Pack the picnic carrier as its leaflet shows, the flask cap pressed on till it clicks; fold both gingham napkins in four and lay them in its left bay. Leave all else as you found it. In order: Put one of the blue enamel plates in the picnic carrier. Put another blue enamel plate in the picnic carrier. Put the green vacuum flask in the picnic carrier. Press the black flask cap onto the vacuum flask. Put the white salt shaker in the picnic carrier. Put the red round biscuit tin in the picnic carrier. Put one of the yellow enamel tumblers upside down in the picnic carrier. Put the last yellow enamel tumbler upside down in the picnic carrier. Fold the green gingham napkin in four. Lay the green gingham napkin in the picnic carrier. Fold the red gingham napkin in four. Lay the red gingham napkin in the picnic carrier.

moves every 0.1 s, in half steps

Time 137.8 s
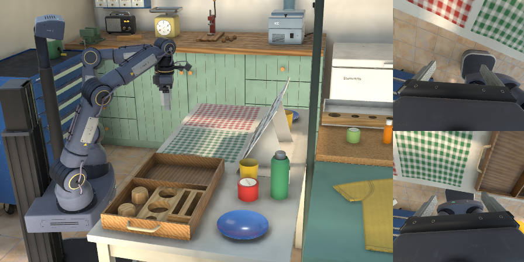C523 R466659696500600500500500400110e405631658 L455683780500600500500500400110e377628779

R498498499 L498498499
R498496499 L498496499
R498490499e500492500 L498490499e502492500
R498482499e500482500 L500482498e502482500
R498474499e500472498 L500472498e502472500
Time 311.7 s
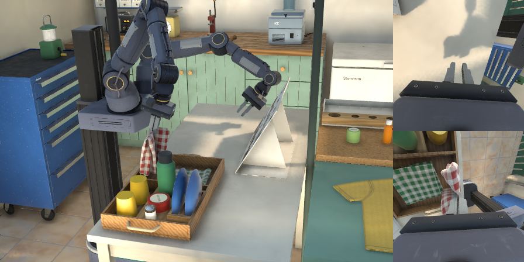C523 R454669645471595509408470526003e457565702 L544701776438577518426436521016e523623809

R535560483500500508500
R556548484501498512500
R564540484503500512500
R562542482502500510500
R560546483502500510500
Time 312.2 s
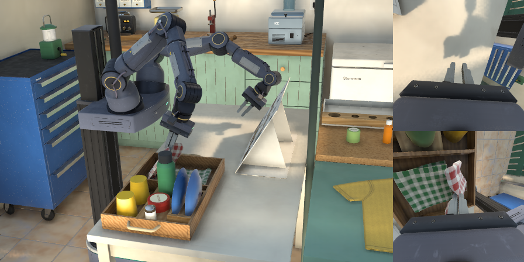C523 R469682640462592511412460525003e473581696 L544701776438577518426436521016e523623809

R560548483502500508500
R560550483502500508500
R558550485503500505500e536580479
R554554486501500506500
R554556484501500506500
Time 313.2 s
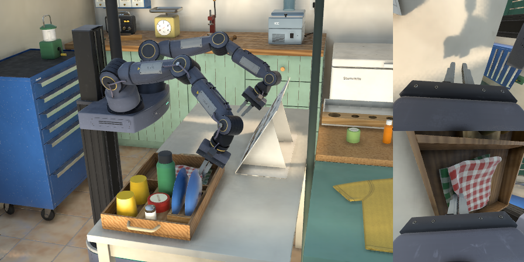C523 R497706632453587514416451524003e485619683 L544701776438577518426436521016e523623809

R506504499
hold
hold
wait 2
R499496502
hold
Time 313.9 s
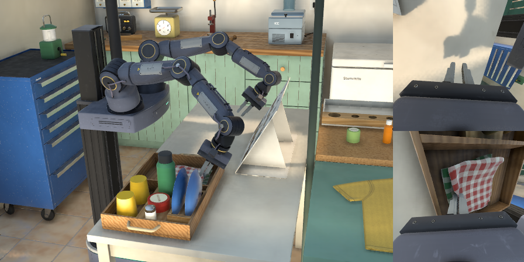C523 R497706632454588513416452524003e485620683 L544701776438577518426436521016e523623809

R500496502
hold
R499498502
hold
R499498502500500500513
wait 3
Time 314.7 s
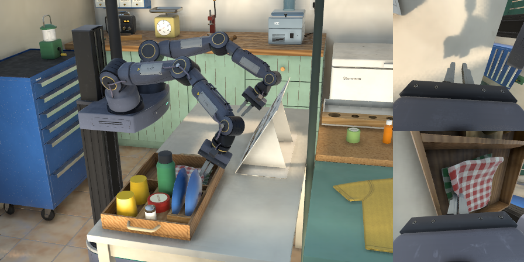C523 R498706632454588513416452524008e485620683 L544701776438577518426436521016e523623809

hold
hold
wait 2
R504480499500500500534
R508458498
R501436504499500496500
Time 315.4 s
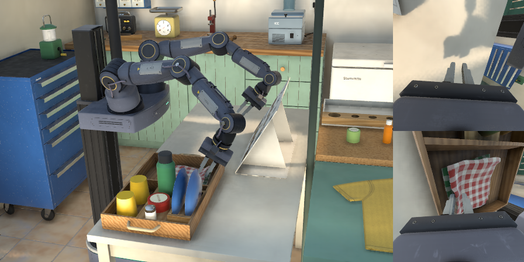C523 R499702632454588514416452524024e484619683 L544701776438577518426436521016e523623809

R488426511498500490500
R466420521494500483500
R444420533492500477500e473370558
R434420539492500475500
R432420540494500475500
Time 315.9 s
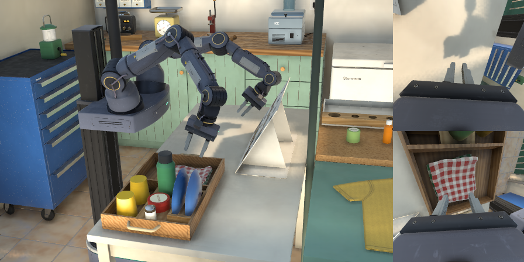C523 R489682637468594509409467526050e478589695 L544701777438577518426436521016e523623809

R435426537494500477500
R442436533495500479500
R457452525494500485500
R471466516498500490500
R485482508499500496500
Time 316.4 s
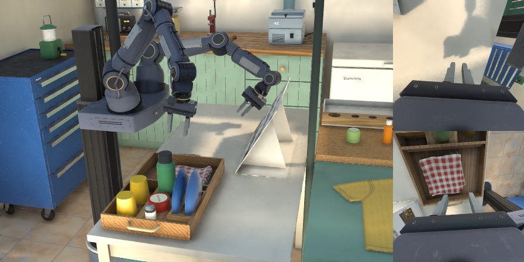C523 R476667645485599504405485527050e460567703 L544701777438577518426436521016e523623809

hold
hold
hold
hold
hold
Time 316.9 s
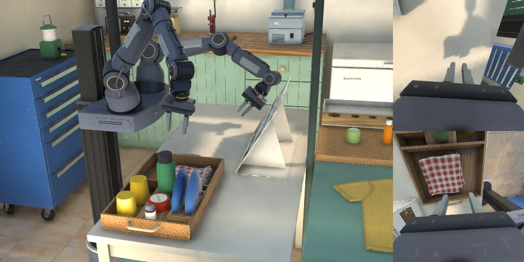C523 R476667645486599504405485527050e459566703 L544701776438577518426436521016e523623809

hold
hold
hold
hold
hold
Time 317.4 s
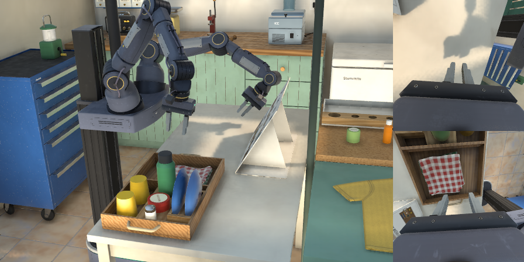C523 R476667645486599504405485527050e459566703 L544701776438577518426436521016e523623809

done
